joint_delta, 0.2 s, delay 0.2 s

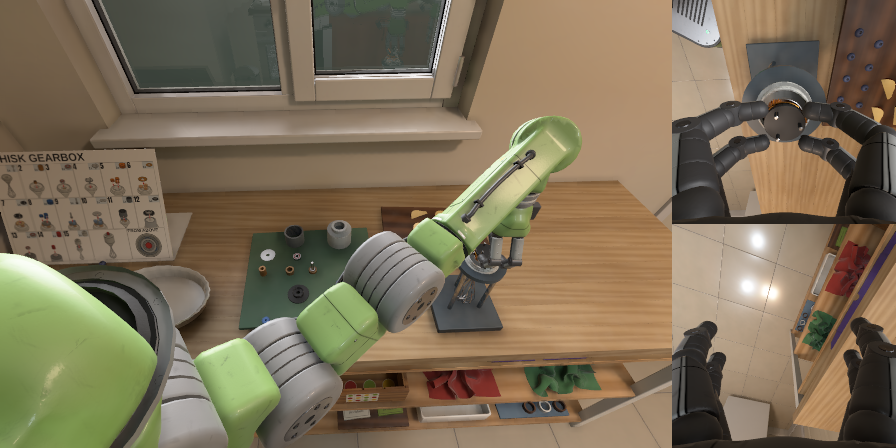R joints 30 0 94 24 107 162 27, 474 -426 185, 0 0 -100, 64 77 0, 126, tips 18 -74 147, 18 74 147, -18 74 147, -18 -74 147. L joints -24 44 49 19 58 -146 -71, 614 -39 200, 0 0 -100, 89 45 0, 29, tips 19 23 131, 18 -22 131, -18 -22 131, -18 23 131. Torso joints 702. Base. Head 28 46. Camera 106 36 711, 61 33 -72, 47 -88 0

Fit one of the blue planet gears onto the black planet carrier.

R500499500500500500500500 L501496514493506493507504t500502500i500497500m500497500r500502499 B500500500
